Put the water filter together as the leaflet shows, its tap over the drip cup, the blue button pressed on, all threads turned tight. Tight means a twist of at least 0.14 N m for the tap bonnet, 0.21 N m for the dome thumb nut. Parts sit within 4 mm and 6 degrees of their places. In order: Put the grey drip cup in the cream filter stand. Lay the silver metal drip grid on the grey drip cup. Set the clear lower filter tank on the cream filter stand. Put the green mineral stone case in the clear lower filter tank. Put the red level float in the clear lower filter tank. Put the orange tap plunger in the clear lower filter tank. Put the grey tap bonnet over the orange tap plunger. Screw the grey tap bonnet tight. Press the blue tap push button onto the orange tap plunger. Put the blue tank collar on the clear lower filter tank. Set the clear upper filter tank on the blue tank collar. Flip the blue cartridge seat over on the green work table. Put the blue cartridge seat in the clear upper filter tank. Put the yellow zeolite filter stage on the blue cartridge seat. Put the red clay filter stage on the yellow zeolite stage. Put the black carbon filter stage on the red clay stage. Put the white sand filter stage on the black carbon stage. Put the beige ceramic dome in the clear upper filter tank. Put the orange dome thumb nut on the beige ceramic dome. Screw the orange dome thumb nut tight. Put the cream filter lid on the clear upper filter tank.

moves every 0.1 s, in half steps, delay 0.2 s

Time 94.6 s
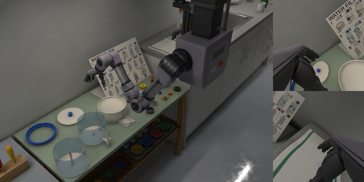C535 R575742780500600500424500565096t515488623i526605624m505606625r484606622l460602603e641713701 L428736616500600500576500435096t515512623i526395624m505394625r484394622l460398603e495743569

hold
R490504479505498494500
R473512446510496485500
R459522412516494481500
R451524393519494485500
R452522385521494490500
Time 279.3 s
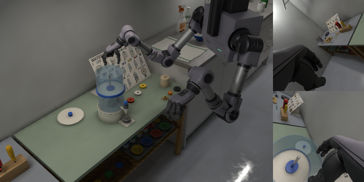C535 R451715646495600495400495495064t515507624i524586626m505586625r489540566l473538559e539718656 L534702489485593467591526533024t515473624i522433626m505434625r489460566l473462559e608728528

R553560596509490500500
R550578588507488495500
R551590581506488492500
R548594573507488490500
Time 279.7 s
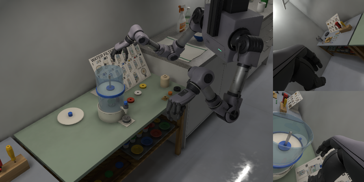C535 R463724667492600500401492490064t515507624i524586626m505586625r489540566l473538559e552723688 L534702489485593467591526533024t515473624i522433626m505434625r489460566l473462559e608728528

R548596566505486489500
R548598566504486488500
R548598566504486488500
R550600565501486489500
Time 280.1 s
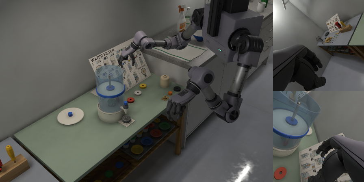C535 R473743682500600504402500480064t515507624i524586626m505586625r489540566l473538559e568716716 L534702489485593467591526533024t515473624i522433626m505434625r489460566l473462559e608728528

R553602564499488493500
R554600563496490496500
R553600560494490499500
R553600560494492504500
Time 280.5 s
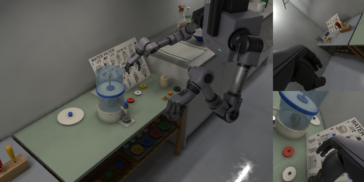C535 R484764695505600505404507472064t515507624i524586626m505586625r489540566l473538559e579706730 L534702489485593467591526533024t515473624i522433626m505434625r489460566l473462559e608728528

R553602560495496506500
R549600554495498506500
R539592544496500507500
R522572527
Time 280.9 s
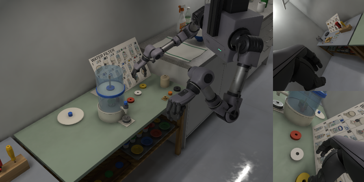C535 R495785707503600501406503467064t515507624i524586626m505586625r489540566l473538559e588703733 L534702489485593467591526533024t515473624i522433626m505434625r489460566l473462559e608728528

R511556514
R503530504501500503500
hold
hold
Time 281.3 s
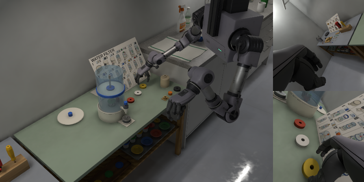C535 R499799712501600500406500467064t515507624i524586626m505586625r489540566l473538559e592710727 L534702489485593467591526533024t515473624i522433626m505434625r489460566l473462559e608728528

R500500500
R500504500
R500518500
R500530500
